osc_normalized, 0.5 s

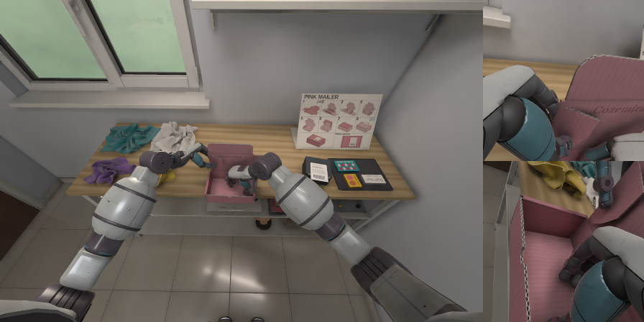R 592 25 783, 0 0 -100, 55 83 0, 56, tips 21 20 153, 30 96 154, 6 96 154. L 649 136 890, -1 -71 -71, -100 2 0, 4, tips 21 -48 150, 29 -72 152, 6 -73 153. Base. Head 1 50. Camera 140 2 1515, 64 1 -76, 2 -100 0

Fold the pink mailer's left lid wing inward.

[0.000, 0.000, 0.000, 0.000, 0.000, 0.000, 0.07, 0.000, 0.000, 0.000, 0.006, 0.001, 0.006, 0.000, 0.000, 0.000, 0.002, -0.028, 0.004, 0.000, 0.000, 0.000, 1.00, 0.000, -0.025, 0.000, -0.001, 0.025, 0.001, 0.001, 0.024, -0.005, 0.000, 0.000, 0.000, 0.000, 0.000]
